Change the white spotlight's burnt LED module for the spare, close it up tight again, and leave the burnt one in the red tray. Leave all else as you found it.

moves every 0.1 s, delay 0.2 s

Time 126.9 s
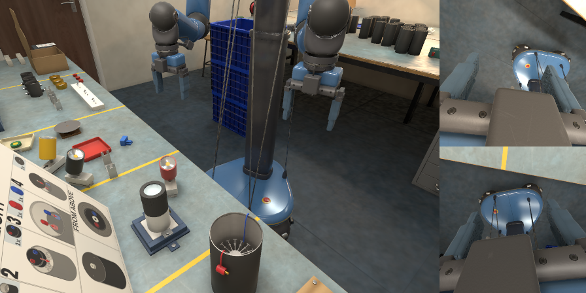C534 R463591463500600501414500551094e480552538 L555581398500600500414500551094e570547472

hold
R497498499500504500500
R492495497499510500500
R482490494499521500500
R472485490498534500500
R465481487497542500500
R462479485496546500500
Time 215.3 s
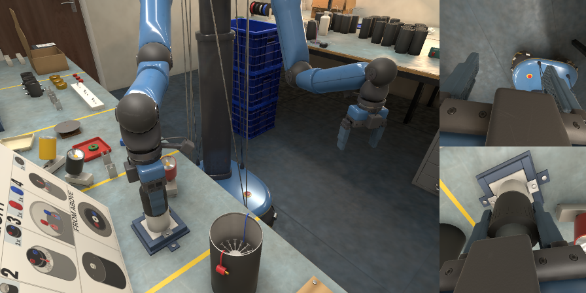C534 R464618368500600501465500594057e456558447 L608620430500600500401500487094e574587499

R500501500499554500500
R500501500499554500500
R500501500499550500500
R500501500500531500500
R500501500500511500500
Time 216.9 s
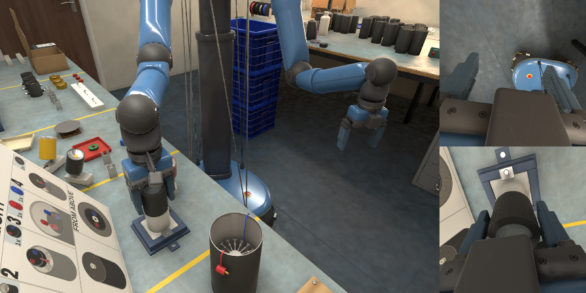C534 R464618368500600500581500558067e456558447 L608620430500600500401500487094e574587498

R500500500500448501500
R500500500500447500500
R500500500500447500500
R500499500500446500500
R500499500500446501500
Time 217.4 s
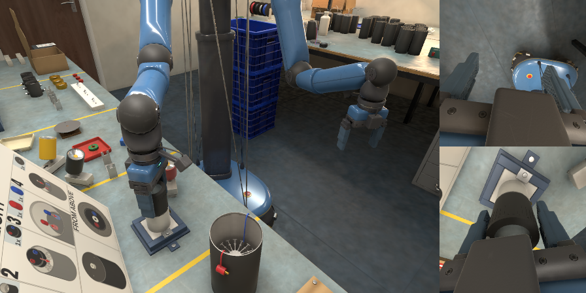C534 R464618368500600500499500600067e456559448 L608620430500600500401500487094e574587498

R499499500500447501500
R500500501500447500500
R500500501501446500500
R500500500500446501500
R500499500500447500500
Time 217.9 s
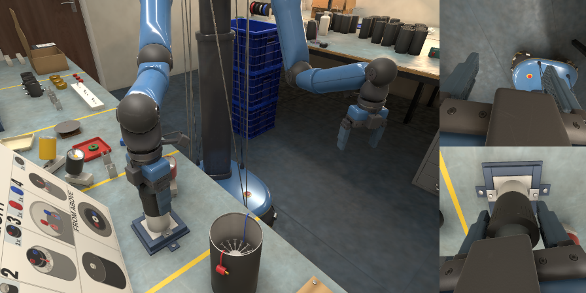C534 R464618368500600500419500559067e456559448 L608620430500600500401500487094e574587498

R500500501500446500500
R500499500500446501500
R500500500500447501500
R500499500500447500500
R500500500500447500500
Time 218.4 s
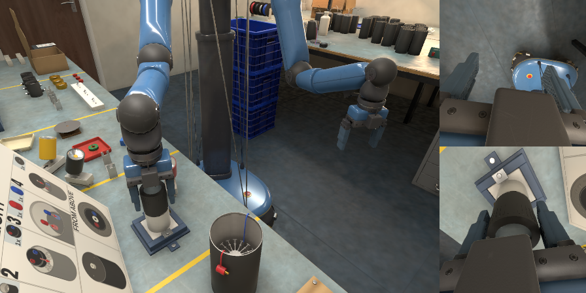C534 R464618368500600500408500460067e456559448 L608620430500600500401500487094e574587498

R500500500500446501500
R500500500500446501500
R500499501500446500500
R500499501500446500500
R500500500500447500500
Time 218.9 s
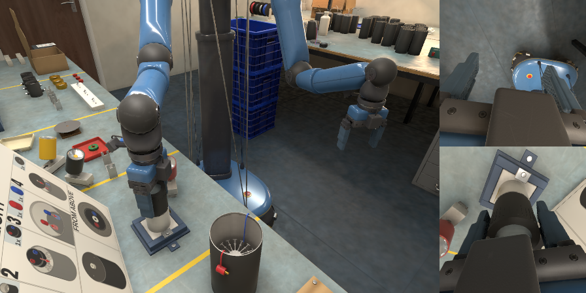C534 R464618368500600500487500401067e457559448 L608620430500600500401500487094e574587498

R500500500500447501500
R500500500500446501500
R500500500500446500500
R500499500500450500500
R500499501500470500500
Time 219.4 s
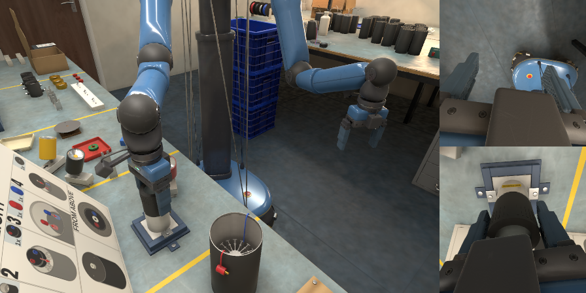C534 R464618368500600500579500438067e457559448 L608620430500600500401500487094e574587498

R500500501500490500500
hold
R500500500500500500481
hold
R500499500
hold
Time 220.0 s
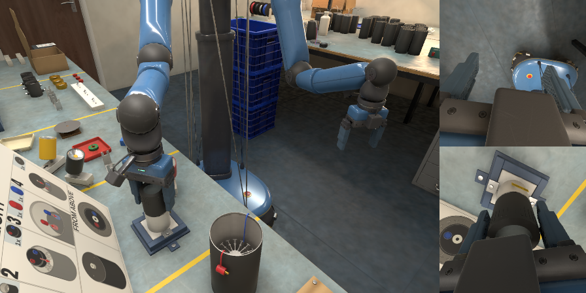C534 R464618368500600500596500472067e457559448 L608620430500600500401500487094e574587498

hold
hold
R500499500500504500500
R500499500500523500500
R500500500500544500500
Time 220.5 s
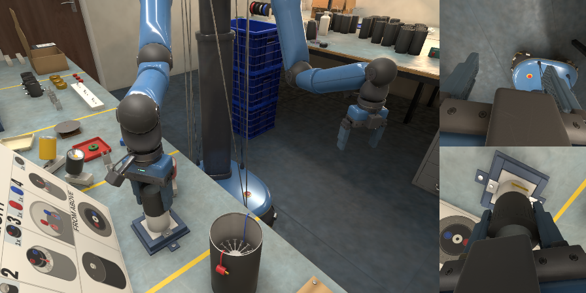C534 R464618368500600500595500469057e456559448 L608620430500600500401500487094e574587498

R500500500500552500500
R500500500500553500500
R500499500500554500500
R500499500500554499500
R500499500499553499500
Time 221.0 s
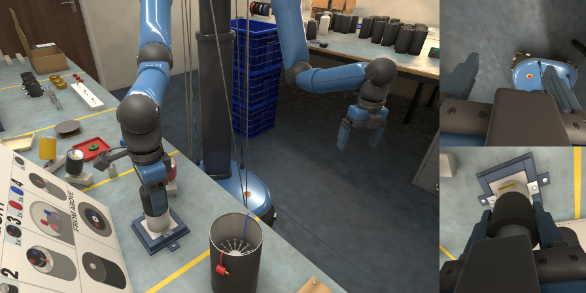C534 R464618368500600500540500409057e457558448 L608620430500600500401500487094e574587499

R500499500499553500500
R500499500499554499500
R500499500499554499500
R500499500499554500500
R500499500499553500500
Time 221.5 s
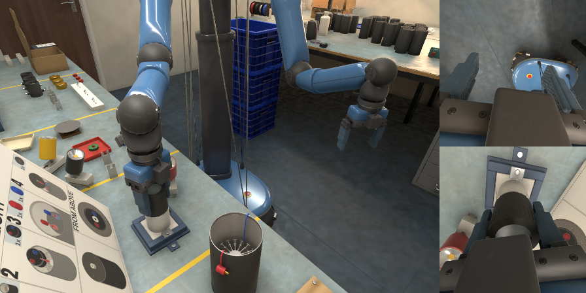C534 R464618368500600501442500419057e457558447 L608620430500600500401500487094e574587498

R500499500499553500500
R500499500499554500500
R500499500499554500500
R500499500499553500500
R500499500499553500500
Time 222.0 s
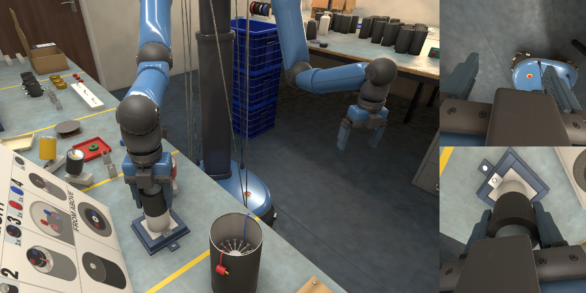C534 R464619368500600501400500508057e456558447 L608620430500600500401500487094e574587498

R500499500499554500500
R500499500499554500500
R500499500499554500500
R500499500499554500500
R500499500499553500500
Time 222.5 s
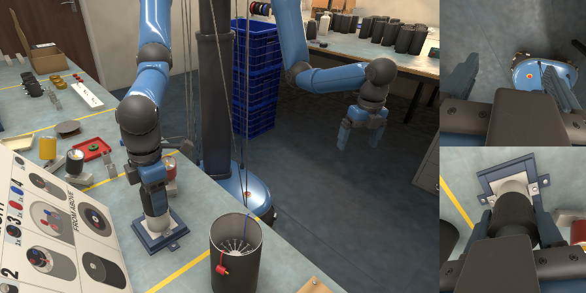C534 R464619368501600501456500590057e456558447 L608620430500600500401500487094e574587498

R500499500499553500500
R500499500500554500500
R500499500500554500500
R500499500500550500500
R500499500500530500500
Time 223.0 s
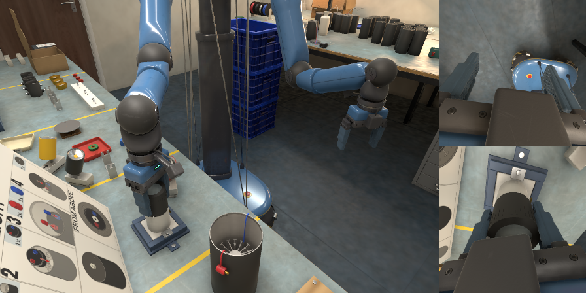C534 R464619368501600500555499584057e456559448 L608620430500600500401500487094e574587499

R500499500500510500500
hold
hold
hold
hold
R500499500500500500510
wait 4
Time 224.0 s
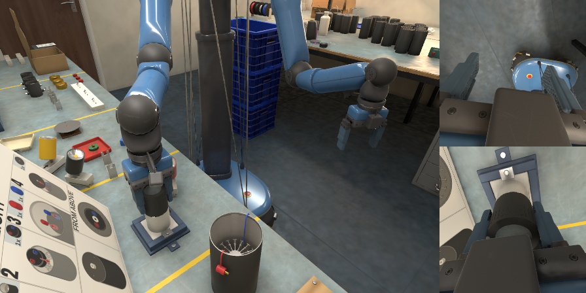C534 R464619368500600500582500558057e456559448 L608620430500600500401500487094e574587498

hold
R500500501500488500500
R500500501500466500500
R500500501500451501500
R500500500500447501500
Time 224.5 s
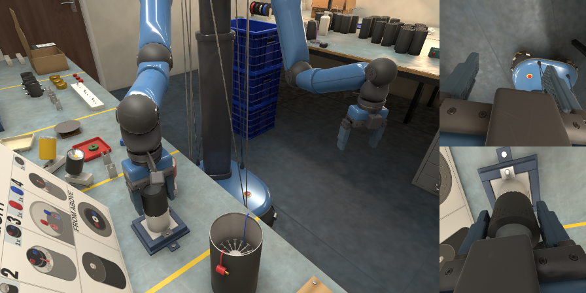C534 R464619368500600500577500564067e456559448 L608620430500600500401500487094e574587498

R500500500500446500500
R500499500500447500500
R500499501500447500500
R500500501500446500500
R500500500500446500500
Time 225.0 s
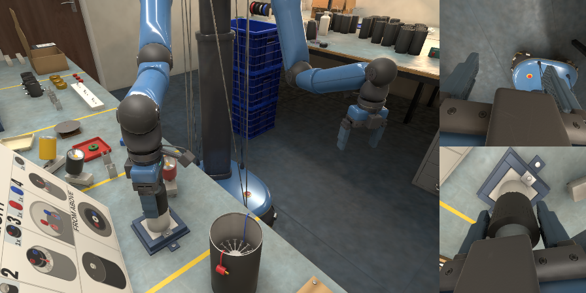C534 R464619368500600500489500599067e456559448 L608620430500600500401500487094e574587498

R500499500500446501500
R500499500500447501500
R500500500500447500500
R500500500500446500500
R499500501500446501500
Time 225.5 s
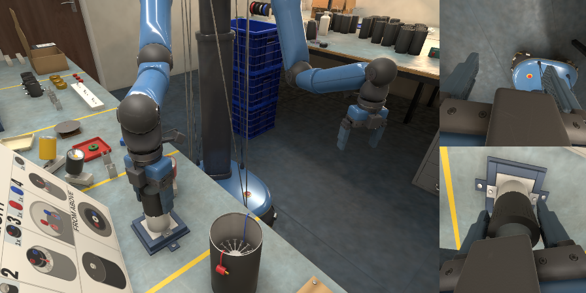C534 R464619368500600500405500532067e456559448 L608620430500600500401500487094e574587499

R500500501500447501500
R500499500500447500500
R500499500500446500500
R500500500500446501500
R500500500500447501500
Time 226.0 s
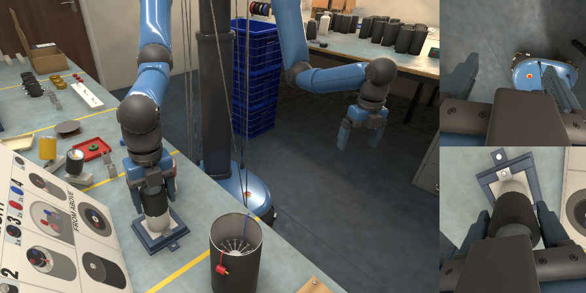C534 R464619368500600500418500443067e456559448 L608620430500600500401500487094e574587498

R500499500500447500500
R500499500500447500500
R500500500500446501500
R500500500500446501500
R500499501500447500500
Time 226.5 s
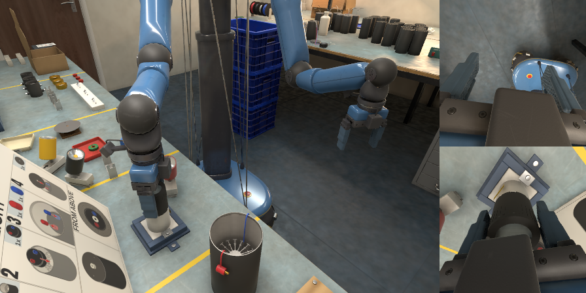C534 R464619368500600500507500400067e456559448 L608620430500600500401500487094e574587498

R500499501500447500500
R500500500500446500500
R500500500500458500500
R500500500500481500500
hold
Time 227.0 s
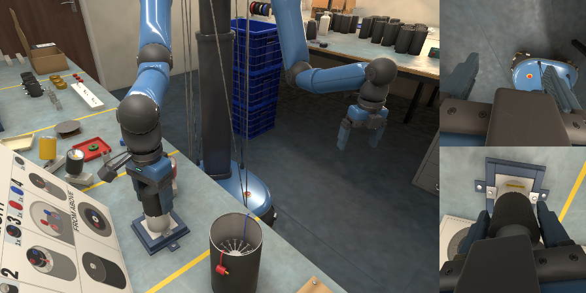C534 R464619368500600500589500455067e456559448 L608620430500600500401500487094e574587499

hold
R500499500500500500481
hold
hold
hold
hold
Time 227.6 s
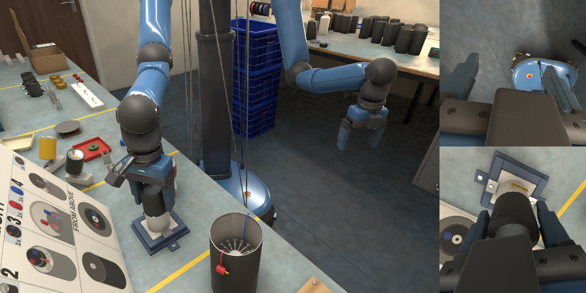C534 R464619368500600500596500471066e456558447 L608620430500600500401500487094e574587499

hold
R500500501500512500500
R500500501500534500500
R500500501500549500500
R500500501500553500500
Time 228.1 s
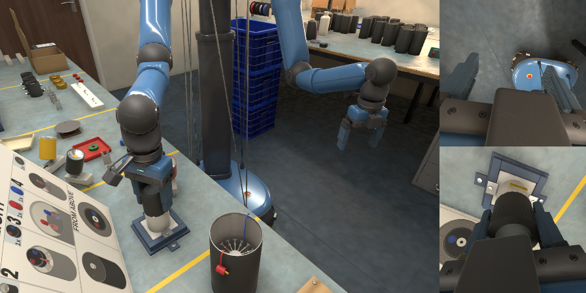C534 R464619368500600500590500457057e456559448 L608620430500600500401500487094e574587498

R500500500500554500500
R500500500500554500500
R500500500500554500500
R500500500500553500500
R500500500499553500500
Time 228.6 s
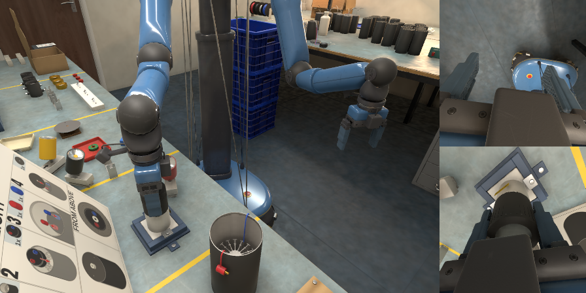C534 R464619368500600500510500401057e457558447 L608620430500600500401500487094e574587498

R500500500499554500500
R500500500499554499500
R500500500499553499500
R500500500499553500500
R500500500499554500500
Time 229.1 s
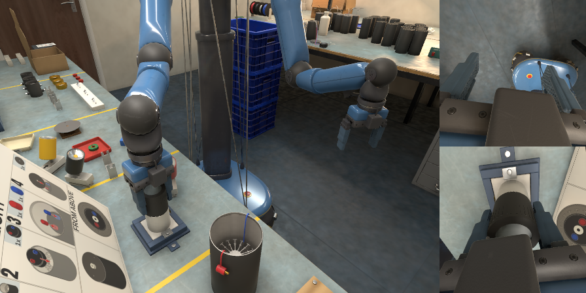C534 R464619368500600501420500440057e457558447 L608620430500600500401500487094e574587498

R500500500499554500500
R500500500499554500500
R500500500499553500500
R500500500499553500500
R500500500499554500500
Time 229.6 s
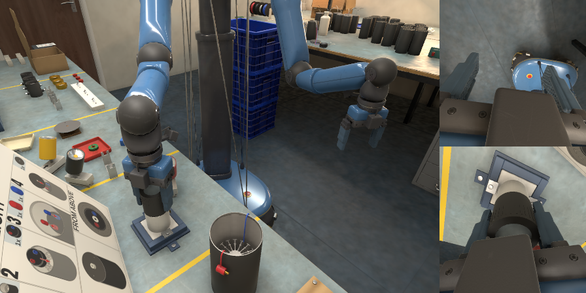C534 R464619368500600501412500547057e457558447 L608620430500600500401500487094e574587498

R500500500499554500500
R500500500499553500500
R500500500499553500500
R500500500499554500500
R500500500499554500500
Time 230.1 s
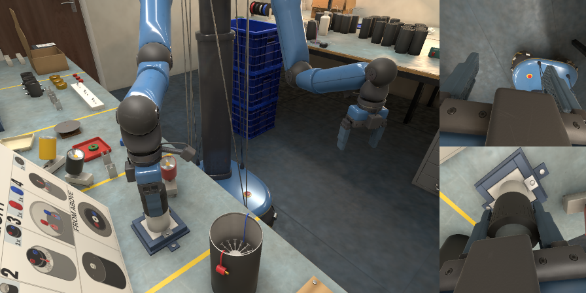C534 R464619368500600501495499600057e456558447 L608620430500600500401500487094e574587499

R500500500499554500500
R500500500499554500500
R499499501500544500500
R500499501500524500500
hold
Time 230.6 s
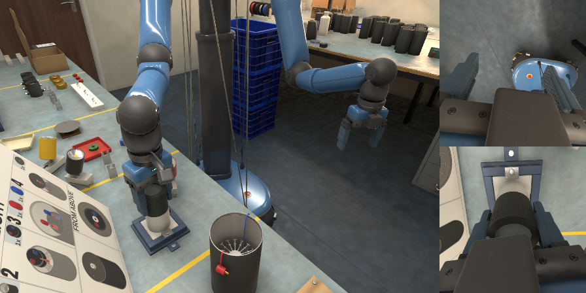C534 R464619368500600501573499568058e456559448 L607620430500600500401500487094e574587499

hold
R500499500499505500519
hold
hold
hold
hold
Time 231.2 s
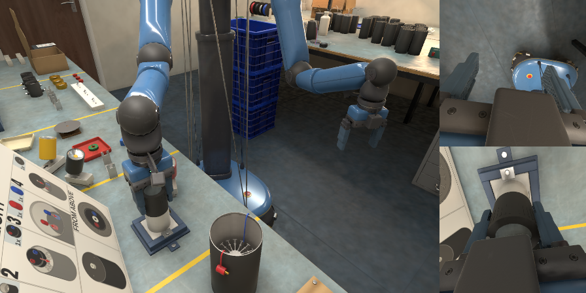C534 R464619368500600500579500561057e457558447 L607620430500600500401500487094e574587498

hold
R500499501
R500493500
R500485500500500500517
R500471500
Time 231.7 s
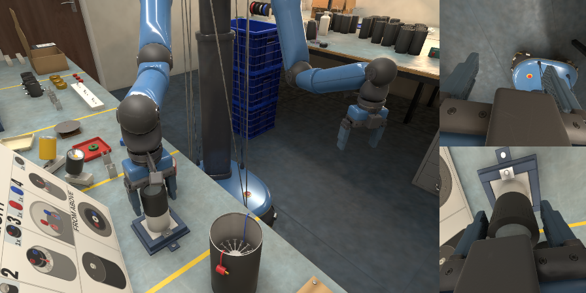C534 R464619368500600500582500558076e456559448 L608620430500600500401500487094e574587499

R500460502
R499461511
R498470520499500500500
R497482524494500499500
R497492526487500499500
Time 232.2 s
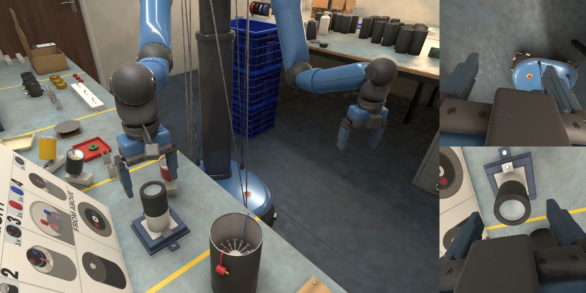C534 R464601371500600499582500558093e456562450 L608620430500600500401500487094e574587498

R497496527484500498500
R497495530485500498500
R496494534487500499500
R497497529491500499500
R499504518497500500500
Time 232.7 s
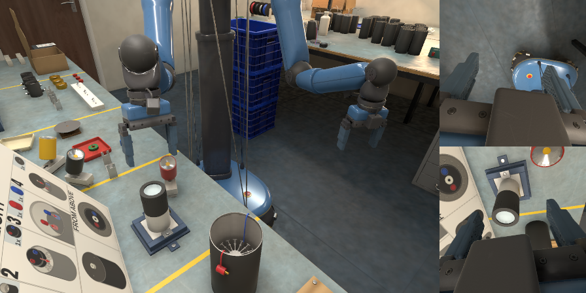C534 R463596384503597476582511556093e454579467 L608620430500600500401500487094e574587498

R499507508501500500500
hold
hold
hold
hold
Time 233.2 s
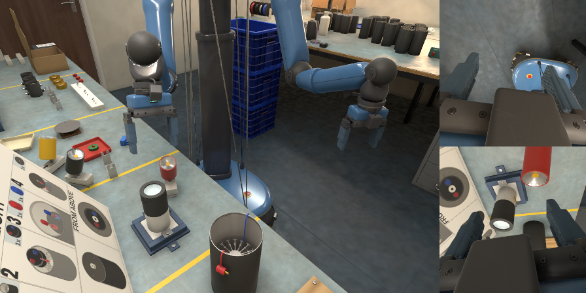C534 R462597393503595469582515555093e453585478 L608620430500600500401500487094e574587499

hold
hold
hold
hold
hold
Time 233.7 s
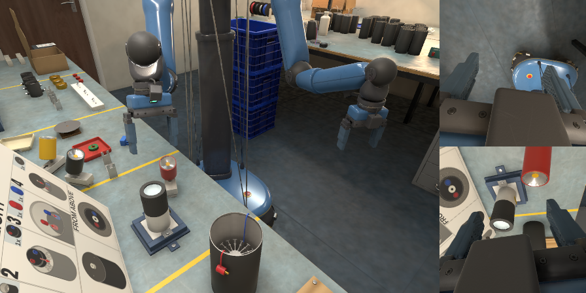C534 R462597393503595470582515555093e453585477 L608620430500600500401500487094e574587499

hold
hold
hold
hold
hold
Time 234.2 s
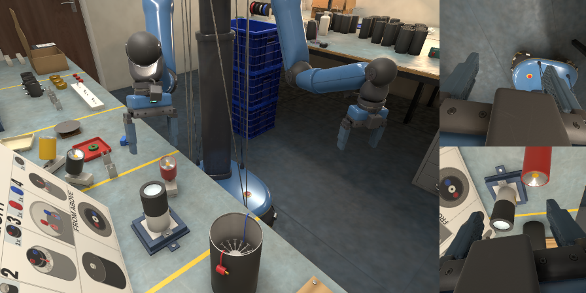C534 R462597393503595470582515555093e453585477 L608620430500600500401500487094e574587499

done
